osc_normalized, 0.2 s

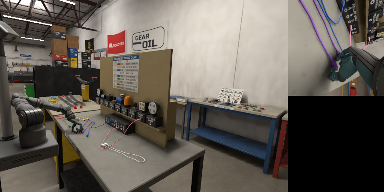R 351 154 884, -23 -34 -91, 82 -58 0, 14, tips 14 21 91, 14 58 92, 5 37 63. Base. Camera 10 -1085 1383, 63 76 -15, 77 -64 4

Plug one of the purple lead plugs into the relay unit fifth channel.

[-0.001, 0.000, -0.002, 0.000, 0.000, 0.000, 0.66, -0.002, 0.011, -0.001, 0.000, -0.009, 0.000, 0.000, 0.000, 0.000, 0.000, 0.000, 0.000]
